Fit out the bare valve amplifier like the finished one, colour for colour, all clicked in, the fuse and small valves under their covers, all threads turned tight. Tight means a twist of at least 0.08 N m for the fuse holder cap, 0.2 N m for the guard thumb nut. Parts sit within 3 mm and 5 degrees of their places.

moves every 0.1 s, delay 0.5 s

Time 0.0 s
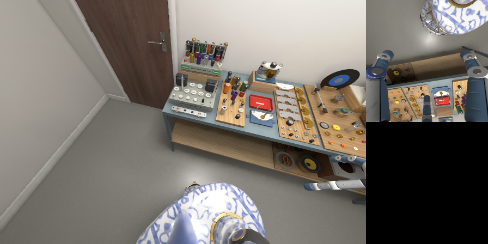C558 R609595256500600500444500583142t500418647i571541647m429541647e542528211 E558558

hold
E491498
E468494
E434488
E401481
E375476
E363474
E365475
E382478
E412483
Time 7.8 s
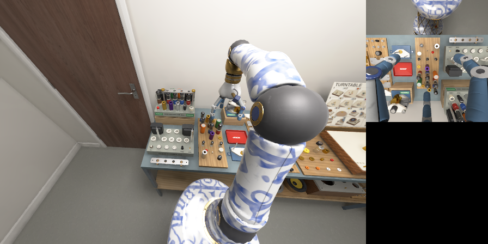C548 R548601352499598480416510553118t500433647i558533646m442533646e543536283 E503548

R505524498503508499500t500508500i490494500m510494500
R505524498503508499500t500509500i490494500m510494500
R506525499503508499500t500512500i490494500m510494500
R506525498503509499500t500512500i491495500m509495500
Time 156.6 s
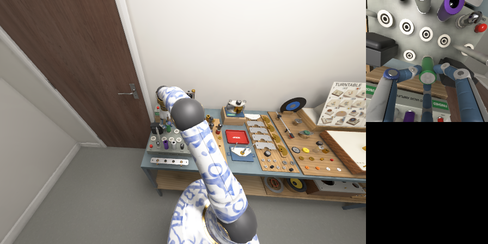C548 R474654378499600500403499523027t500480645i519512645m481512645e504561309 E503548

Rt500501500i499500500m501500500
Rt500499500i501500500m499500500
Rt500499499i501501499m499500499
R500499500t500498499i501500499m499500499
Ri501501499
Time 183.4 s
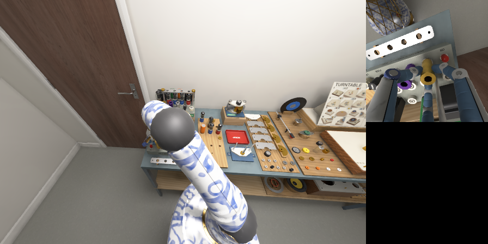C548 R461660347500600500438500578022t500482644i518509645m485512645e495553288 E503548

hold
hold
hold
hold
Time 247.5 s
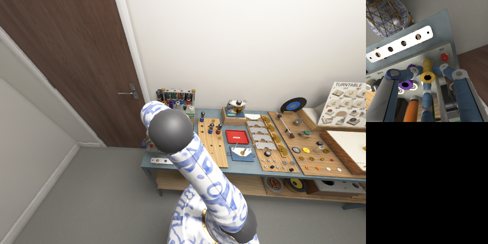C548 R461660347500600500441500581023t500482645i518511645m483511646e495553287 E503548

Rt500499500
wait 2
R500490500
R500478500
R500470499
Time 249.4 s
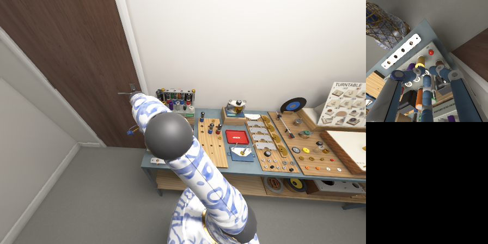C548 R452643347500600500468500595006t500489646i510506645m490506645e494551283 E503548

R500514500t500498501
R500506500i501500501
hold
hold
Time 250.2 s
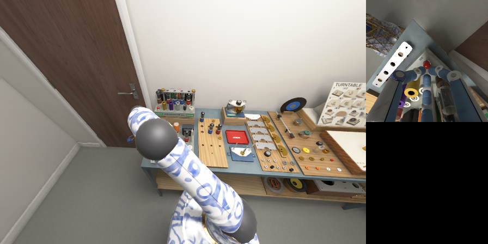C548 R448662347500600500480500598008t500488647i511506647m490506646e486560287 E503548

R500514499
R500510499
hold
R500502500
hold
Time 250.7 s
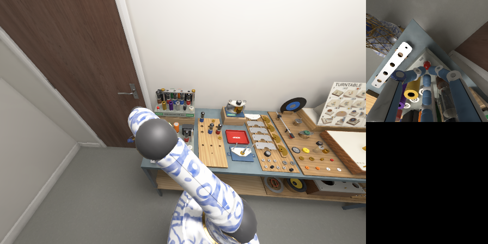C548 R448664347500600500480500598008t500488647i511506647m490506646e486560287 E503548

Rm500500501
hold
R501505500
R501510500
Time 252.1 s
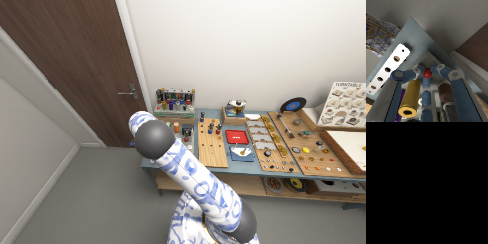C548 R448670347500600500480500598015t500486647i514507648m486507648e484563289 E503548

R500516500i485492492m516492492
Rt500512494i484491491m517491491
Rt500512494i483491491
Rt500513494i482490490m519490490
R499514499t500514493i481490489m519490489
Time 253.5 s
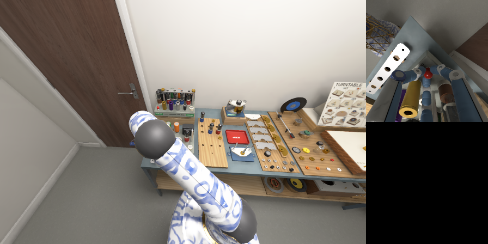C548 R449669346501600500480500598012t500489646i514508647m487506647e484563288 E503548

Rt500515492i478486486m523490486
Rt500514492i479487486
R501501500i479487487m522490487
R502502500i479488487m522491487
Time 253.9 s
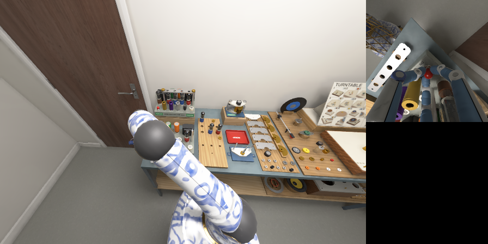C548 R449667347500600500480500598011t500489646i514508647m487505647e484562287 E503548

R501503500
R500503500
R500503500
R500503500t500513493m521491488
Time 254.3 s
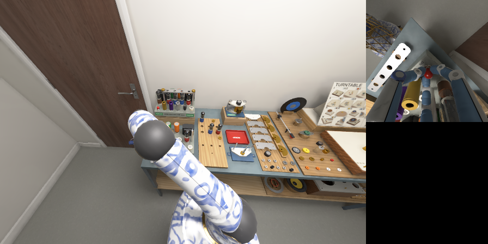C548 R449667347500600500480500598012t500489646i514508647m487506647e484562287 E503548

R500504500
hold
hold
hold
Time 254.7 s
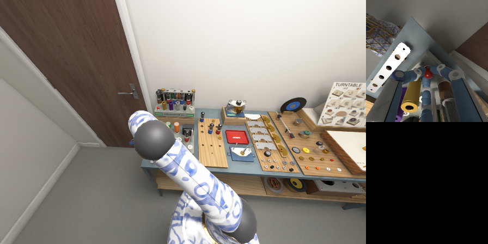C548 R449669347500600500480500598012t500489646i514508647m487506647e484563288 E503548

R500501500i480488488
R500502500t500510495i484491492m516493492
Rt500503499i494497498m506498498
Rt500499500i500501500m499500500
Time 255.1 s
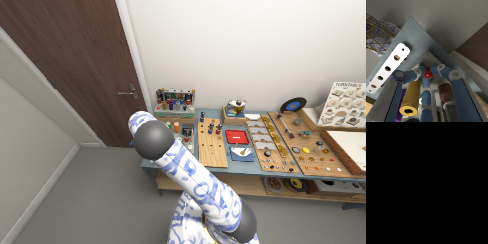C548 R449670347500600500480500598012t500489646i514508647m487506647e484563288 E503548

Rt500499500i501501500m499501500
Rt500499499i502501499m499501499
Rt500498499m499501499
Rt500495499i504502499m497503499
Rt500495500i503502500
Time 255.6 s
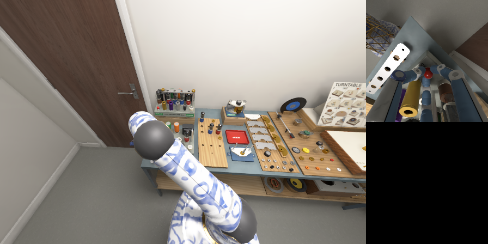C548 R449670347500600500480500598014t500487647i515508648m486506648e483563288 E503548

Ri501501500m498502500
Rt500498501i499500500m500501500
Ri498499500
hold
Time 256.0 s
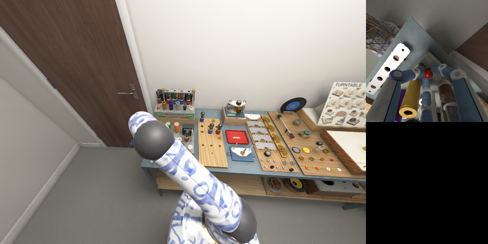C548 R449670347500600500480500598018t500485646i517509647m484507647e483563288 E503548

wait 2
R500497501
R499494502
R499490502
R500487500
R500487500
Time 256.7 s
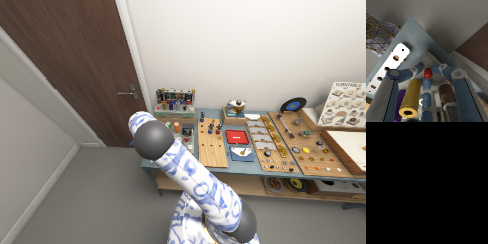C548 R449670347500600500480500598023t500480647i517510647m483510646e483563288 E503548

R500489500
R500493500
hold
hold
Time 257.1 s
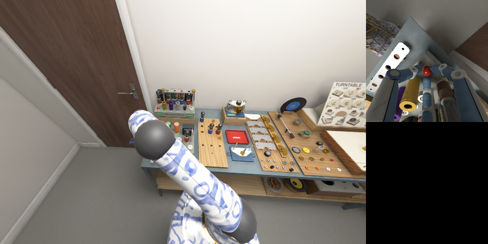C548 R448667348500600500480500598023t500480647i517510647m483510646e484563288 E503548

Rt500503500i498499500m502499500
Rt500505500i496498500m504498500
Rt500505500i496498500
Rt500505500i495497500m504498500
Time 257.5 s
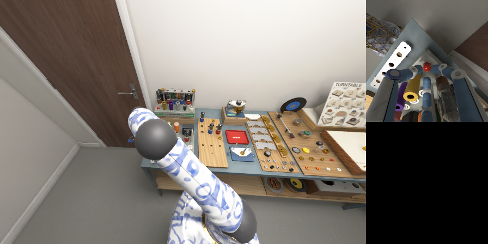C548 R448663347500600500480500598023t500480647i517510647m483510646e485561287 E503548

Rt500505500i495497500m504498500
Rt500505500i495497500m504497500
Rm504497500
Rt500507497i491495495m509495496
Rt500501500i499499500m502499500
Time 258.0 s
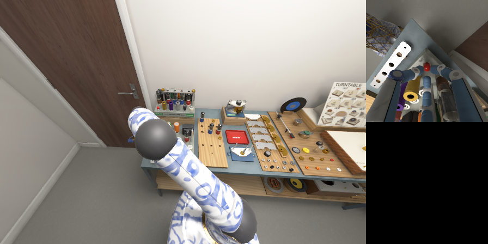C548 R448663348500600500480500598014t500486647i513508647m486508647e485561287 E503548

Rt500499500
hold
hold
R501503500
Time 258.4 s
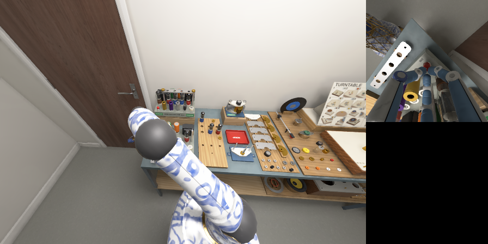C548 R448663348500600500480500598004t500491647i509505647m490505647e485561287 E503548

R501507500
R500508500
R500507500
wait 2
R500506499
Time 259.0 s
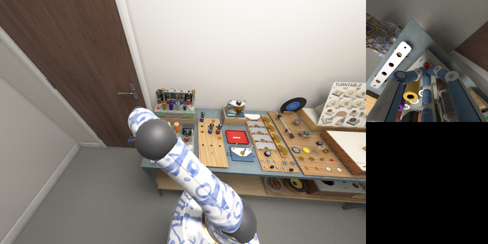C548 R448664348500600500480500598003t500490646i508504647m492505647e485561287 E503548

R500510499
R500512499t500500501
R500515499m502499500
Ri499500500m502499500
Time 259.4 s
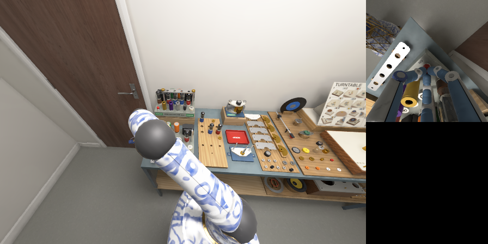C548 R448666348500600500480500598004t500490646i509505647m491505647e484562288 E503548

hold
R500515500
Rt500499501m503498500
hold
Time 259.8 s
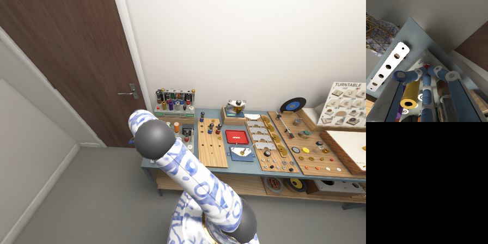C548 R448667348500600501480499598004t500491646i509505647m490505647e484563289 E503548

Ri498500500
R500516499
Rm504498500
Rt500499502
hold
Ri497500500
R500516500t500498501i497499500m504497499
R500512500
R500507500
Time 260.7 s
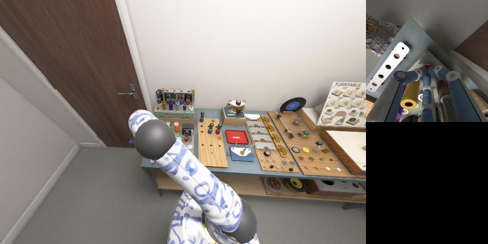C548 R448667348500600501480499598004t500491647i509505647m491506647e483563289 E503548

R500503499i497499499
R500500499m505497498
R500500499i497499499
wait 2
R500489499i497499498m505497497
R501476499500501500500
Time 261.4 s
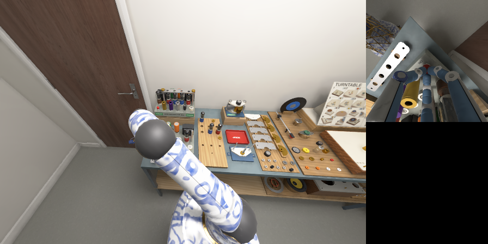C548 R448667348500600500480500598004t500490647i509505647m491505648e484562288 E503548

R507464499t500501499i499500499m501499498
R515460499500501500500i501501500m499501500
R531469499500503500500e520478489
R545482498499505500500m499501501e523479490
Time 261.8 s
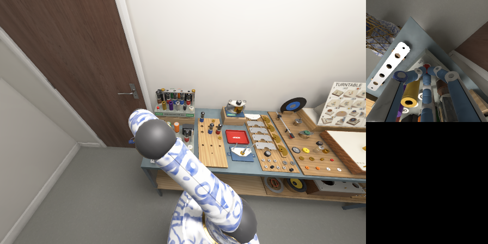C548 R449666348500600500480500598004t500490647i508505647m492505647e485562288 E503548

R552491498499505500500
R555495498500505499500
R554499497500505499500
R554503497499505499500
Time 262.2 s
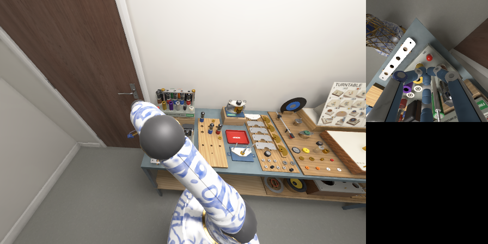C548 R453651347500600500482500598002t500490647i508504646m493504646e490555285 E503548

R553508497499505499500
R553512497500505499500
R551514497500505500500
R547515498500505500500e510498505
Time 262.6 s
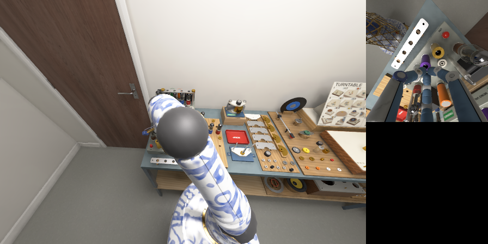C548 R475648347499600500489500599003t500490647i508505646m492504647e501546281 E503548

R535515498
R521514499500502499500
R510510499
R504505500
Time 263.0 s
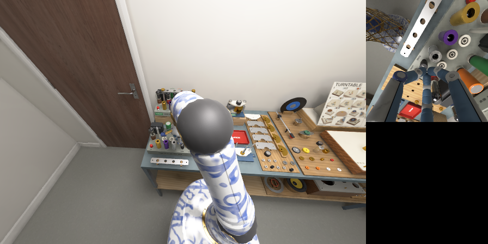C548 R500652346499600500497500600003t500490647i508505646m492504647e512541282 E503548

hold
hold
hold
R500506500
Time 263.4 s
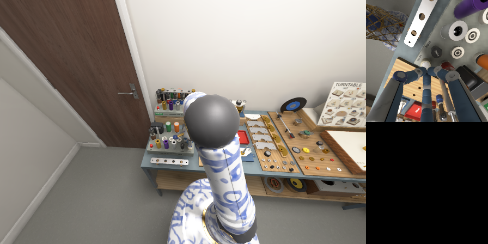C548 R510658346500600500501500600003t500490647i508505646m492504647e513541285 E503548

R501511499
R501513499
R501513499
R500511500
R500508500
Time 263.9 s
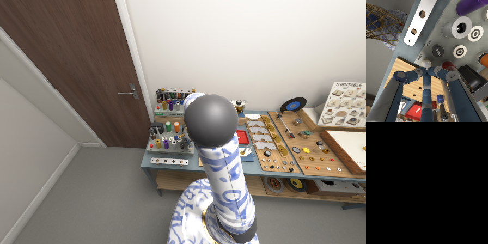C548 R510658346500600500501500600003t500490647i508505646m492504647e513542285 E503548

R500504500
hold
hold
R500507500m499501500
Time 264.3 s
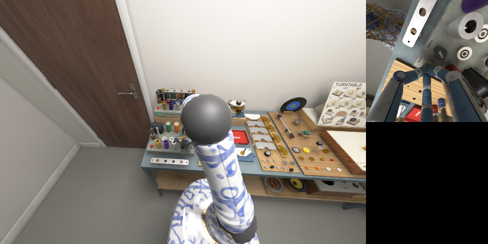C548 R511663345500600500501500600003t500490647i508505646m492504647e512543287 E503548

R500511500i500500501
R500515500m499501501
R500518500t500502499i497498499m503498499
R500519500t500505498i494496497m506496497
hold
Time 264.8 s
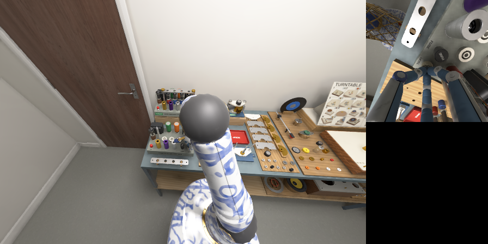C548 R510665346500600500501500600003t500490646i508505646m492504646e511544289 E503548

hold
hold
R500513502
R500509502
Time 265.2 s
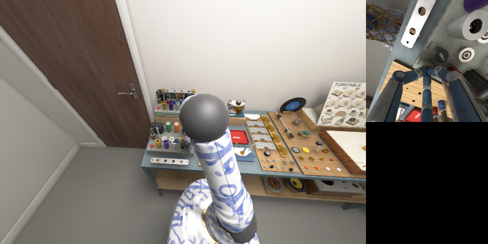C548 R510665346499600500501500600002t500491645i508505645m493505645e511544290 E503548

R500505502
R500502502
hold
R500502501
hold
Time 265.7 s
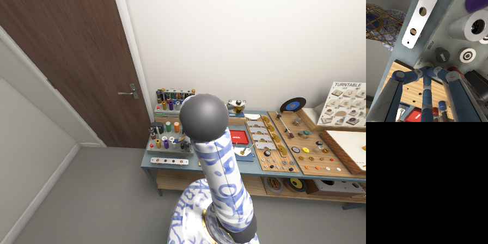C548 R510665346500600500501500600000t500492644i506504644m494504644e511544290 E503548

hold
R500490501
R502479502t500503499i496498498
R513472501500496500500t500498499i501501499m499501499
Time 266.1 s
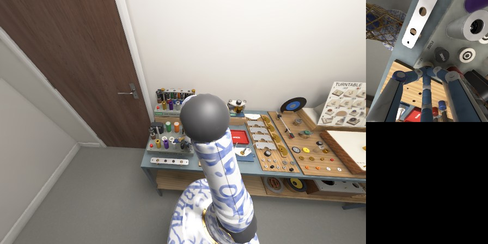C548 R510665345500600500501500600000t500492645i507504645m494503645e511544289 E503548

R526472501500491500500t500488501i510506501m490506501
R539478503500486500500t500482501i516509501m484510501
R548484504500483499500t500484501i515509502m484509502
R550488506499482499500e516497503
R546490509499482499500e512500507
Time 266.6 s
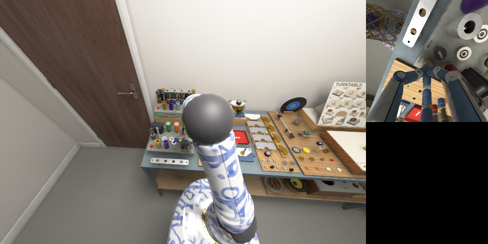C548 R511659345500600500500500600000t500492646i507504645m494503645e515541285 E503548

R541493514500482499500i502501500e509503513
R535495521500481500500
R526499529500481500500
R519502536500482499500
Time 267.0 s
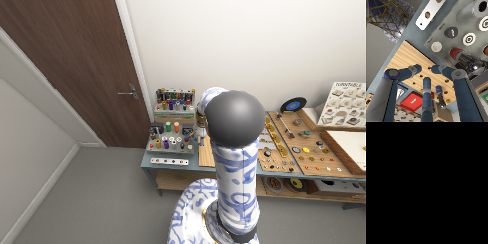C548 R526651347500600500482500598029t500476646i519511646m481511646e523538283 E503548

R512504542500482499500
R506506547501482500500
R503508549501482500500
R502508547501483500500
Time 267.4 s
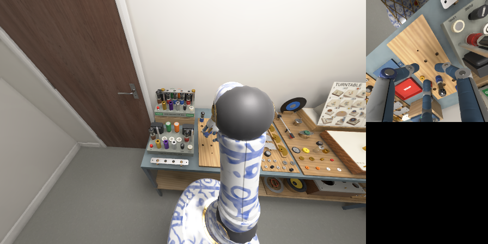C548 R544647355499600500454500589038t500473646i523513646m476513647e528540291 E503548

R501510535501487500500
R500511521501492500500
R499508509
R499503504
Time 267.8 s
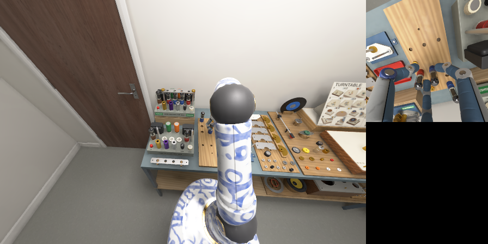C548 R548649373500600499432500573038t500473646i523514646m476513647e528550307 E503548

R500501501
hold
hold
hold
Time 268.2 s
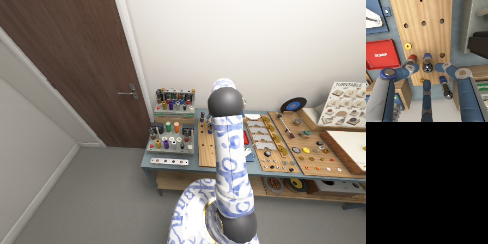C548 R549653386500600499421501561038t500473646i523514646m476513647e530557315 E503548

R500509500
R500518500e496508507
R500522501
R500519501
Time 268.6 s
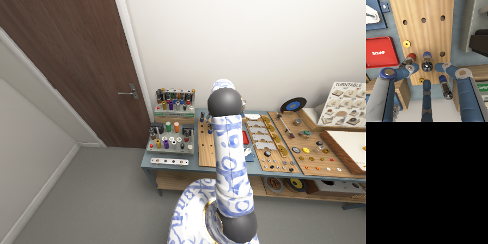C548 R549654386500600500421500561038t500473646i523514646m476513647e530557315 E503548

R500511500
hold
R500500499
hold
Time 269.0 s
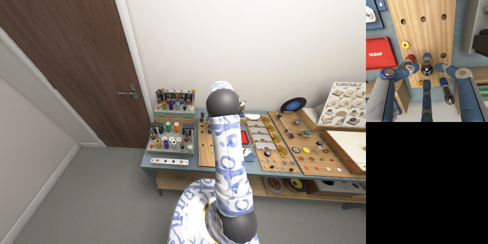C548 R549659386500600500421500561038t500473646i523514646m476513647e529559317 E503548

Rt500502500i498499500m503499500
Rt500504500i496498500m505498500
hold
Rt500504500i496498500m504497500
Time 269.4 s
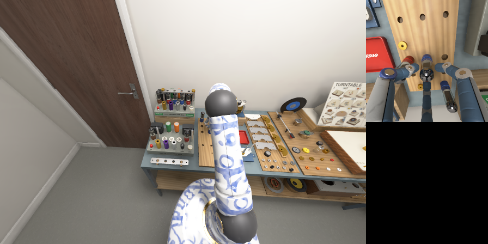C548 R549663387500600500421500561038t500473646i523514646m476513647e529561318 E503548

Rt500504500i496498500m504497500
Rt500504500i496498500m504497500
Rt500499500i496497500m502499500
Rt500509496i487492493m513492493
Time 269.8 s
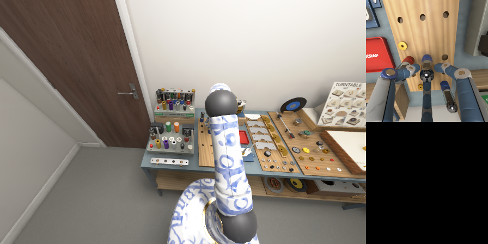C548 R549663386500600500421500561033t500476646i521512646m479512647e529561318 E503548

Rt500520489i475485483m526485482
Rt500529483i466481473m535481472
Ri468482475m534482474
Rm533483475
Rt500526485i468481475
